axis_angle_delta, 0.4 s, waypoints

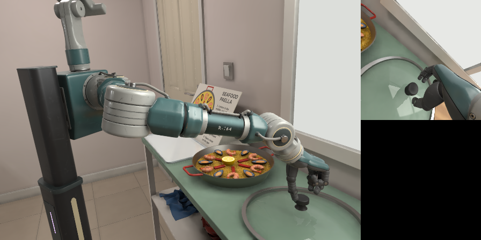R 200 -716 90, 1 -7 -100, 87 -49 5, 49, tips 15 15 125, 24 79 125, 6 79 126, -10 40 66, -21 39 60. Base. Camera -451 -848 475, 75 61 -27, 61 -79 -7

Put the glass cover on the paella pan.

position: 0.3 0.8 -1.8; rotation: 0.97 0.23 -0.12 0.1; gripper: 5.0; thumb: 0.0 -0.1 0.0; index: 0.0 0.0 0.0; middle: 0.0 0.0 0.0; ring: 0.0 0.0 0.0; little: 0.0 0.0 0.0
base: 0.0 0.0 0.0
